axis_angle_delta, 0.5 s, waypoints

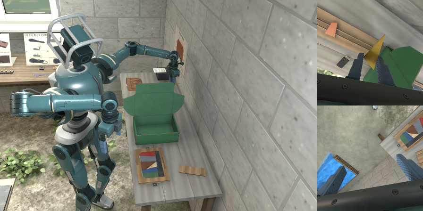R 388 -284 1248, 0 0 -100, 0 100 0, 110. L 359 614 1039, 4 -3 -100, 75 -66 5, 28. Base. Camera 845 -1004 2064, -27 76 -59, 92 38 6

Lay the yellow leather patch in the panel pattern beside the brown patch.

right position: 0.0 0.0 0.0
left position: 3.4 -6.6 13.7; rotation: -0.04 -0.31 -0.95 30.4; gripper: 2.4
base: 0.0 0.0 0.0
